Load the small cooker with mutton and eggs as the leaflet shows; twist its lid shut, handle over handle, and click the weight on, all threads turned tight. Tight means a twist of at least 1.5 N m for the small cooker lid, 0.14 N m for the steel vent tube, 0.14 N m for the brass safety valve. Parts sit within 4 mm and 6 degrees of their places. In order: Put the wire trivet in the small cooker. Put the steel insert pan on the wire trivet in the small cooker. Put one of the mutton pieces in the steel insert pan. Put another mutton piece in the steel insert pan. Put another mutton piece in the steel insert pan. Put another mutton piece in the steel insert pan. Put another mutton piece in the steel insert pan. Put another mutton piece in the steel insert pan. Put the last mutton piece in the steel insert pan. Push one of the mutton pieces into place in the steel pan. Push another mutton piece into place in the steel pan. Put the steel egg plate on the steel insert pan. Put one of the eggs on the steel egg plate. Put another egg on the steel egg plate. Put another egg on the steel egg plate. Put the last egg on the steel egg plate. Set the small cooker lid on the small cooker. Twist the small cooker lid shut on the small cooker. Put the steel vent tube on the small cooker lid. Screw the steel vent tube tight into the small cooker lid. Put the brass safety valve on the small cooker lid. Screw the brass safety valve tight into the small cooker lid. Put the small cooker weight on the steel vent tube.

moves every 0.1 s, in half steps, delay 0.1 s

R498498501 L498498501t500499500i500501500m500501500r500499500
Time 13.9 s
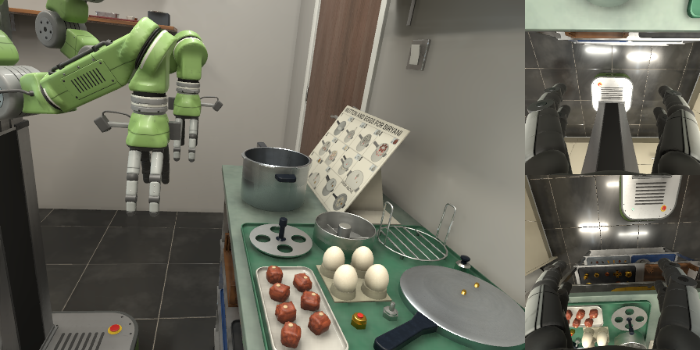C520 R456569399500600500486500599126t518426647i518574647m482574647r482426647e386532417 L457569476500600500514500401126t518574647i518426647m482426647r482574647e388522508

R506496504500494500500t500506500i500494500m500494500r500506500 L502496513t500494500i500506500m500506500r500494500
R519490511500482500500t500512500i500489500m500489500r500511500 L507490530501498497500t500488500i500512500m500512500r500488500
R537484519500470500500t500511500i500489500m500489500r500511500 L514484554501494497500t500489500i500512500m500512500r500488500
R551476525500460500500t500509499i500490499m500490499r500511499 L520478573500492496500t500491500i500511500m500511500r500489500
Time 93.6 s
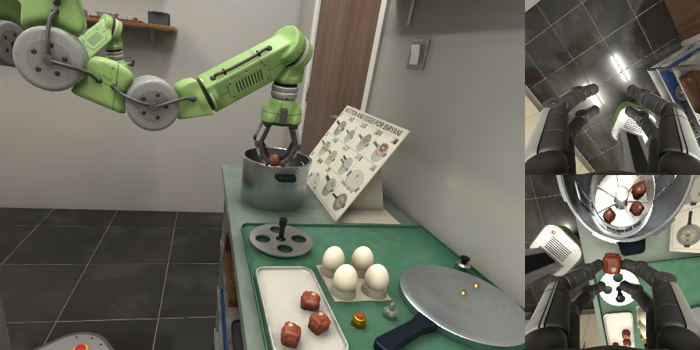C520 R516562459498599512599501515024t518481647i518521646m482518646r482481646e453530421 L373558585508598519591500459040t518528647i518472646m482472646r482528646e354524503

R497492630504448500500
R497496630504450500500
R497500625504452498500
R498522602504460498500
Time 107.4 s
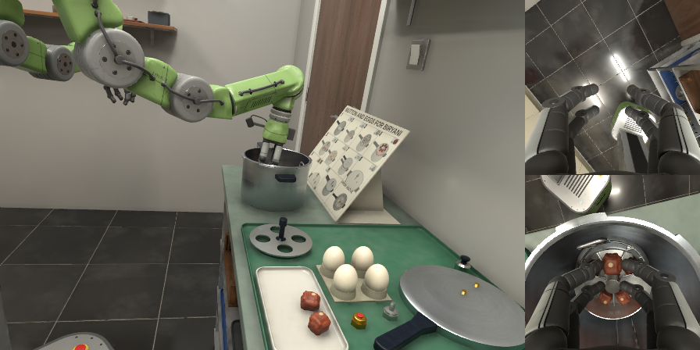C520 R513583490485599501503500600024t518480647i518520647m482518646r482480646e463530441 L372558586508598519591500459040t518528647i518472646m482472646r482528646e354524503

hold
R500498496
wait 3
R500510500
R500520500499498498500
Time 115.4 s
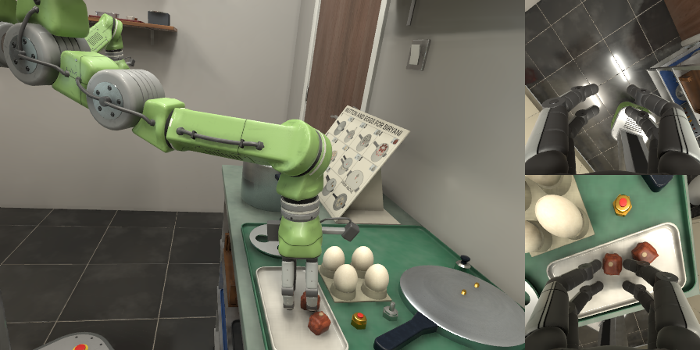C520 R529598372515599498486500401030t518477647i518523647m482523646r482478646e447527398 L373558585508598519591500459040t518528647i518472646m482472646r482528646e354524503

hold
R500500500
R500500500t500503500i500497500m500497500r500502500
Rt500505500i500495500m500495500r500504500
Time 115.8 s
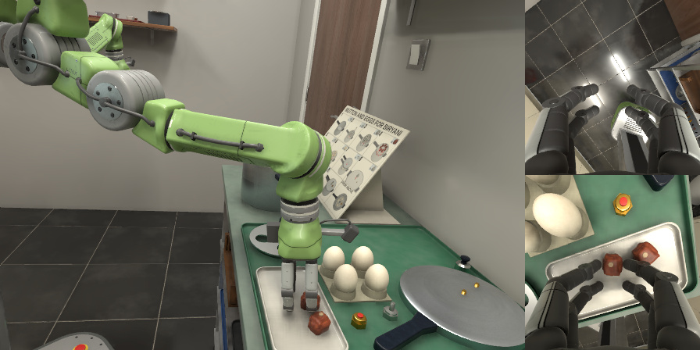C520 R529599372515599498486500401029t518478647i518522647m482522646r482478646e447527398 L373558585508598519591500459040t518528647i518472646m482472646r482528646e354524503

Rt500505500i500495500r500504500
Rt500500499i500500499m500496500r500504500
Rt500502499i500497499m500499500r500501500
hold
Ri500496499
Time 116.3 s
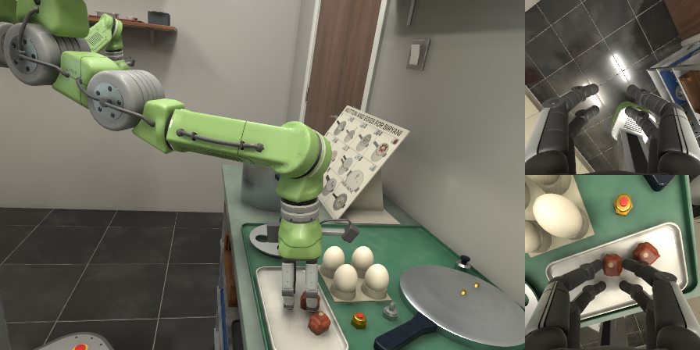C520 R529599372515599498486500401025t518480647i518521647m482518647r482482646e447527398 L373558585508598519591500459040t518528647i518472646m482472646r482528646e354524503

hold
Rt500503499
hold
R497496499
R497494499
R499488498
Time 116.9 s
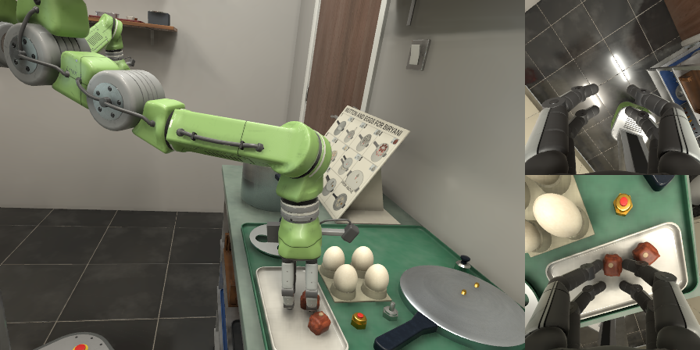C520 R529599372515599498486500401025t518480647i518521647m482518647r482482646e447527398 L373558585508598519591500459040t518528647i518472646m482472646r482528646e354524503

R499478498
R499458503
R497442513500498500500
R496434540500486500500
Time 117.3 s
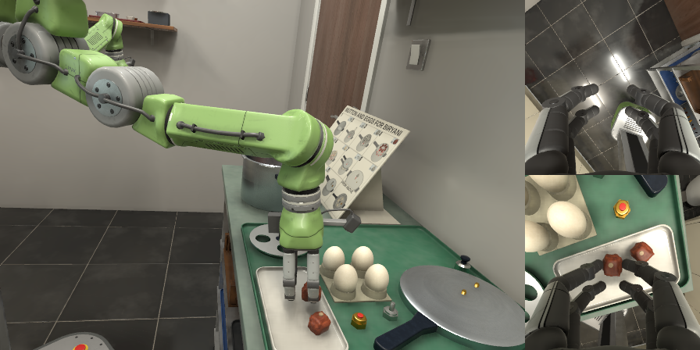C520 R529591373515599498487500401025t518480647i518521647m482518647r482482646e446525398 L373558585508598519591500459040t518528647i518472646m482472646r482528646e354524503

R493436573501474502500
R492444603501464502500
R490454620500458500500
R489460627500456500500
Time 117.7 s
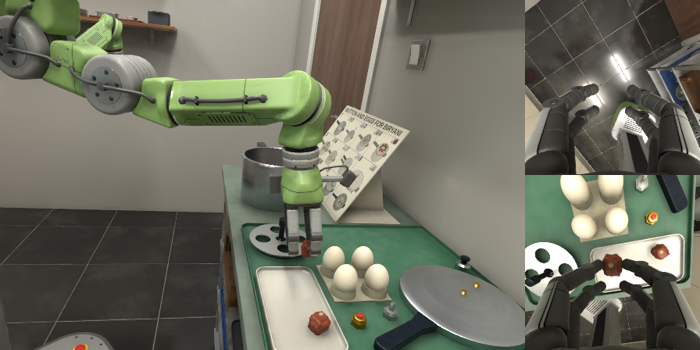C520 R528580392515599501509499400025t518480647i518521647m482518647r482482646e442521403 L373558585508598519591500459040t518528647i518472646m482472646r482528646e354524503

R490460629503456501500
R492458628503456501500
R491460626503456501500
R492460628501454502500
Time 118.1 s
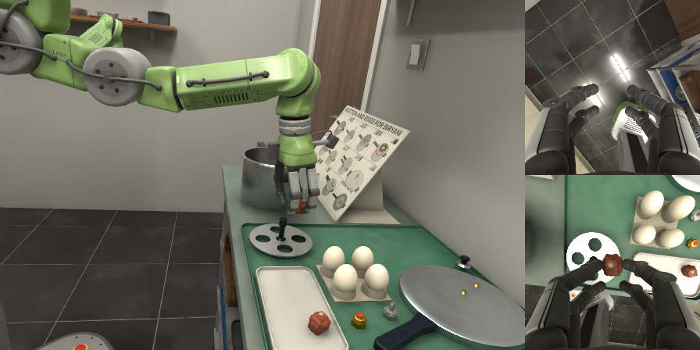C520 R526572418514599505539500408025t518480647i518521647m482518647r482482646e441519408 L373558585508598519591500459040t518528647i518472646m482472646r482528646e354524503

R492460628501454502500
R492462628502456499500
R492464628502456499500
R492470628503456501500
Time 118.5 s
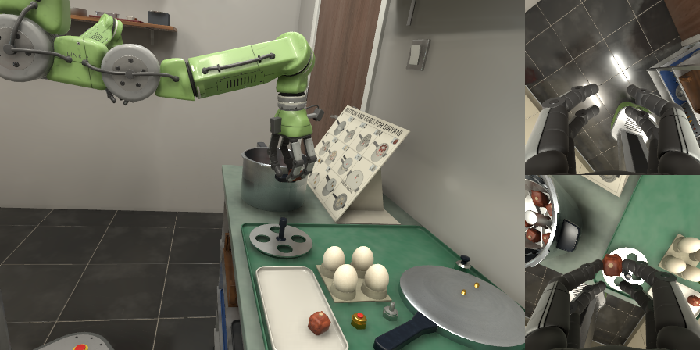C520 R525564444511599509566499425025t518480647i518521647m482518647r482482646e446516415 L373558585508598519591500459040t518528647i518472646m482472646r482528646e354524503

R491478631503456501500
R491486631503456501500
R492492632502456499500
R493496632502456499500
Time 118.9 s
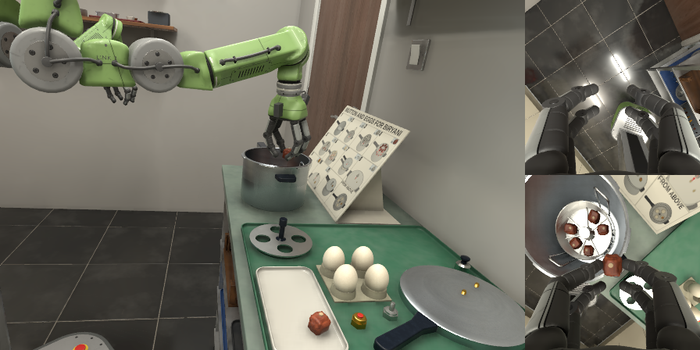C520 R523561471507599512586500448025t518480647i518521647m482518647r482482646e453513425 L373558585508598519591500459040t518528647i518472646m482472646r482528646e354524503

R493504630502456499500
R493524609503464501500
R496548583502472499500
R496572545504484498500
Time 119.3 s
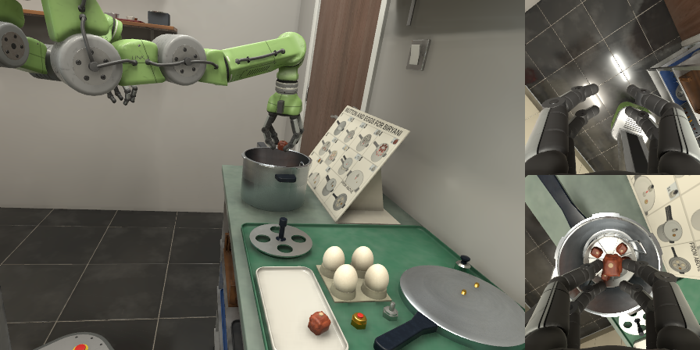C520 R522566494503599513596500472025t518480647i518521647m482518647r482482646e460511438 L373558586508598519591500459040t518528647i518472646m482472646r482528646e354524503

R498586514
R498580496
R500560496
R500534496
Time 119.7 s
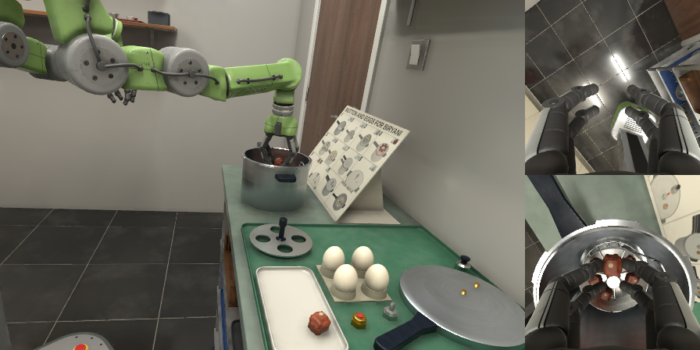C520 R522581497503599514597500475025t518480647i518521647m482518647r482482646e460518438 L372558585508598519591500459040t518528647i518472646m482472646r482528646e354524503

R501512497
hold
hold
hold
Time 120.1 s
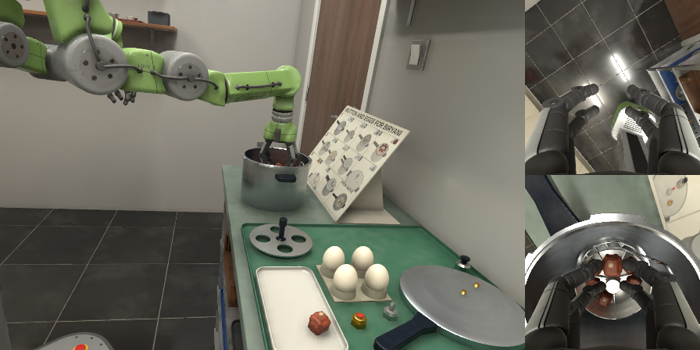C520 R522583497504599514597500475025t518480647i518521647m482518647r482482646e459519438 L372558586508598519591500459040t518528647i518472646m482472646r482528646e354524503

hold
R500498496
hold
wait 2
R499510498
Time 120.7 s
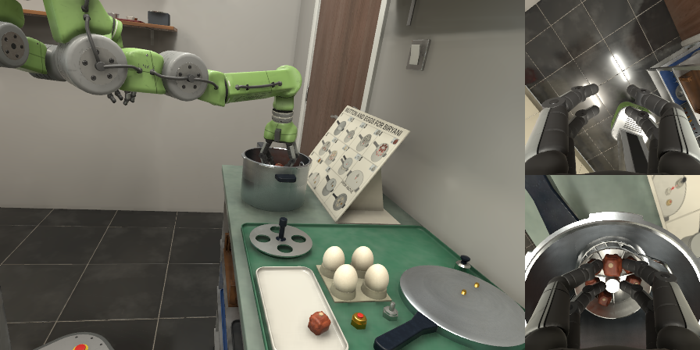C520 R522583496504599515597500475025t518480647i518521647m482518647r482482646e459519438 L372558586508598519591500459040t518528647i518472646m482472646r482528646e354524503

R497520499
R497530499
R499532498
R499532498
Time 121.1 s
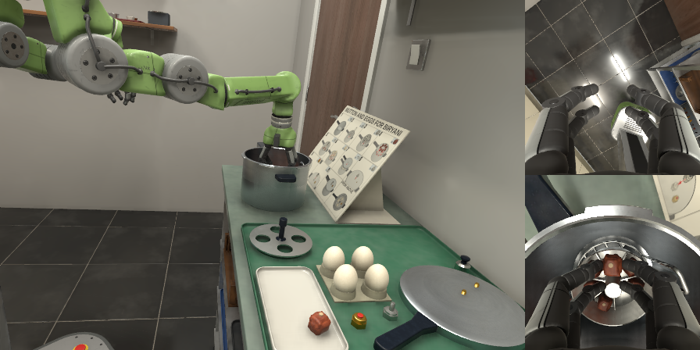C520 R522588497504599514597500475025t518480647i518521647m482518647r482481646e460521438 L372558586508598519591500459040t518528647i518472646m482472646r482528646e354524503

R496528497
R496518497
R498512496t500502500
R498506496t500501500i500499500
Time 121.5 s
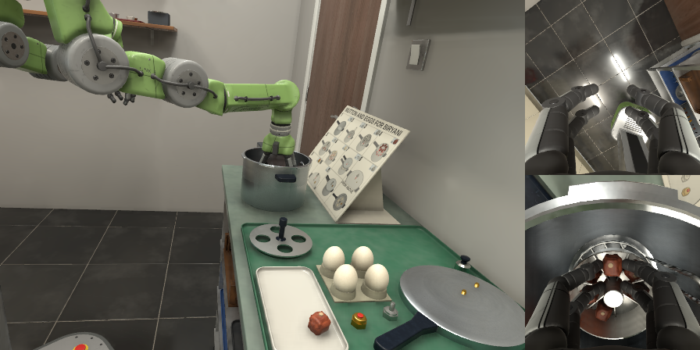C520 R522592496504599515597500475025t518480647i518521647m482519647r482481646e460522438 L372558585508598519591500459040t518528647i518472646m482472646r482528646e354524503

Rt500499500i500501500m500499500r500499500
R498498496498500501500i500502500m500501500
R498498496
Ri500501500
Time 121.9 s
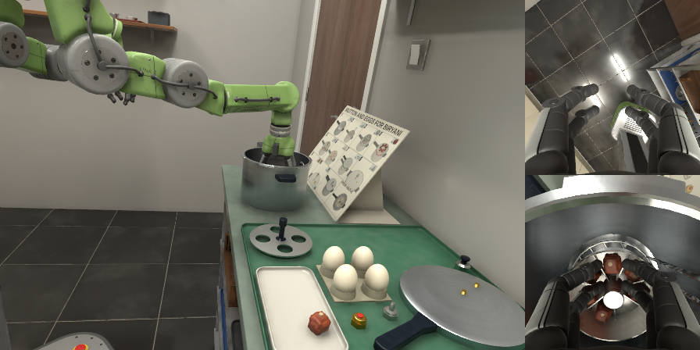C520 R522593496504599514597500475027t518479647i518521647m482520647r482481647e460522439 L372558586508598519591500459040t518528647i518472646m482472646r482528646e354524503

hold
R499494498
R499472498m500499499
R499446498i500499500m500498499
R497418499
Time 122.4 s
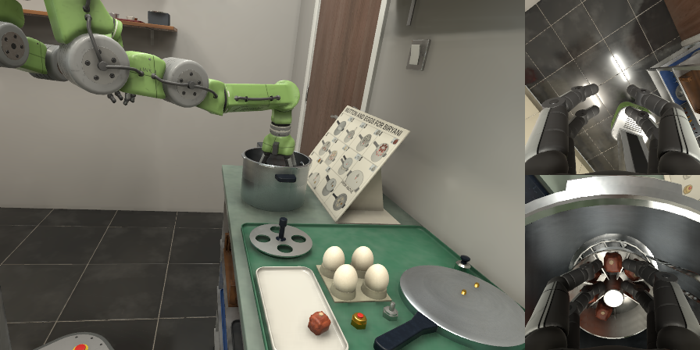C520 R522589496504599514597500475027t518479647i518522647m482520647r482480647e459521438 L373558586508598519591500459040t518528647i518472646m482472646r482528646e354524503

R498406496t500499500i500501500m500501500r500498500
R499402489m500503500r500497500
R502414479500506500500t500499500
R504440464501526502500
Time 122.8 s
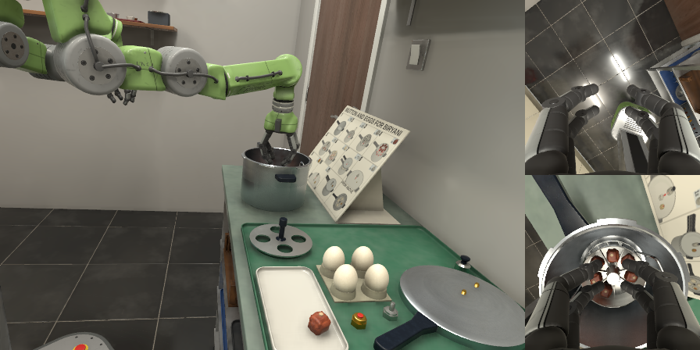C520 R521571495504599514597500474028t518478647i518522647m482521646r482478647e459514437 L372558586508598519591500459040t518528647i518472646m482472646r482528646e354524503

R506466450499544503500
R506488436498554501500
R506496429498556501500
R506500425498558501500
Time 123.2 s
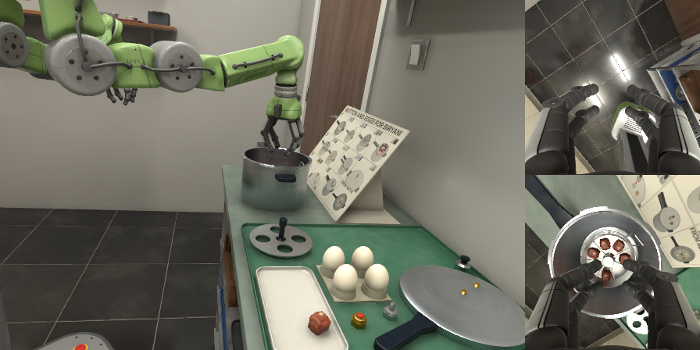C520 R523565485508599512584500446029t518478647i518523647m482522646r482478647e455515431 L373558586508598519591500459040t518528647i518472646m482472646r482528646e354524503

R508498424498558501500
R509500426498558501500
R509500426498558501500
R507502427498558501500
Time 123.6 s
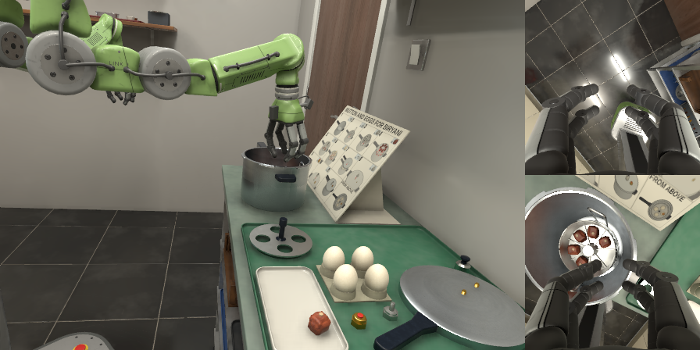C520 R525565469511599508556500417029t518478647i518523647m482522646r482477647e452518425 L372558585508598519591500459040t518528647i518472646m482472646r482528646e354524503

R507502427498558501500
R507504427499558503500
R509506426499558503500
R510508427498556501500
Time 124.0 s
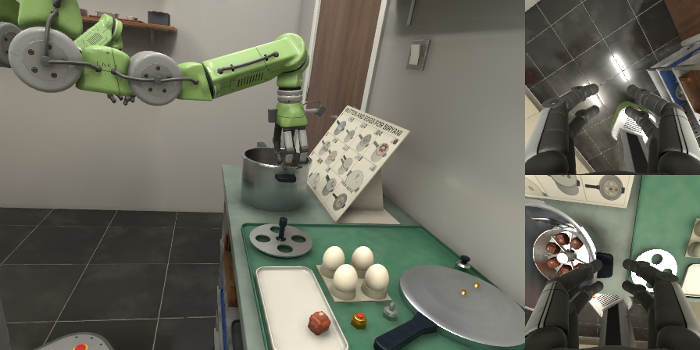C520 R526566454512599503518501402029t518478647i518523647m482522646r482477647e450520420 L372558585508598519591500459040t518528647i518472646m482472646r482528646e354524503

R510510427498556501500
R507512427498558501500
R507512427500558500500
R508514428500558500500
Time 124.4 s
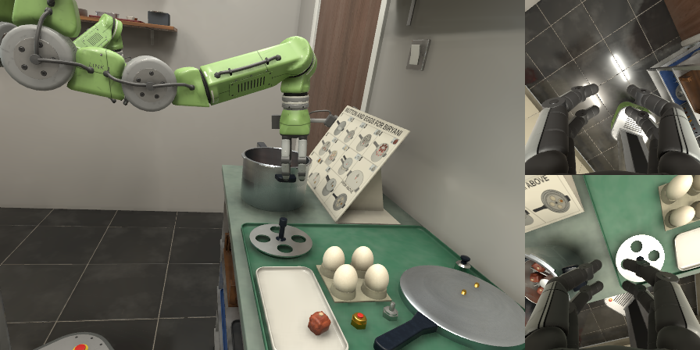C520 R528568440512599497477500403029t518478647i518523647m482522646r482477647e450523416 L373558585508598519591500459040t518528647i518472646m482472646r482528646e354524503

R508516428501558502500
R510514427499558503500
R510514427498556501500
R510514427500556500500
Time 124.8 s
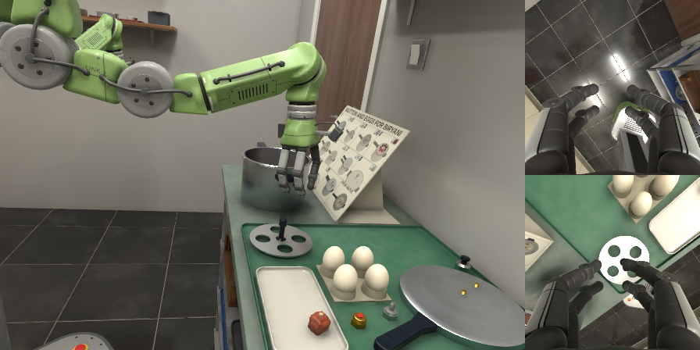C520 R530571425508599494440500420029t518478647i518523647m482522646r482477647e451525413 L372558585508598519591500459040t518528647i518472646m482472646r482528646e354524503

R507516427500558500500
R507514427500558500500
R510514427500558500500
R510514427500558500500
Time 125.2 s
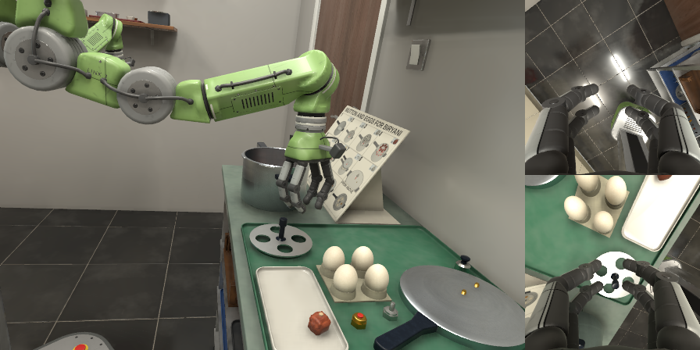C520 R532574410505599491413500451029t518478647i518523647m482522646r482477647e454527409 L373558585508598519591500459040t518528647i518472646m482472646r482528646e354524503

R510514427500556500500
R507514427500556500500
R509514426500558500500
R508514424500558500500
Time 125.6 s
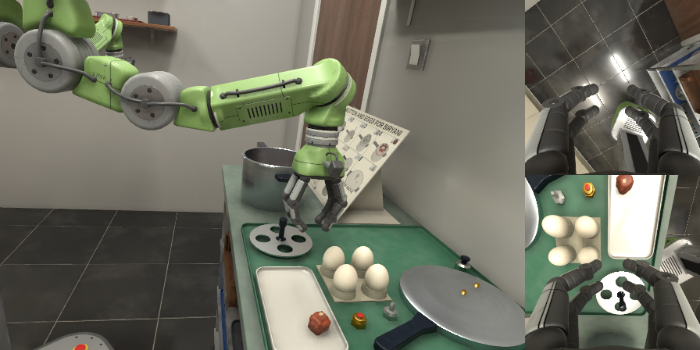C520 R534578395501600491401500489029t518478647i518523647m482522646r482477647e458528404 L373558585508598519591500459040t518528647i518472646m482472646r482528646e354524503

R510516423500558500500
R508518424500556500500
R508518424499556498500
R507520427501558497500
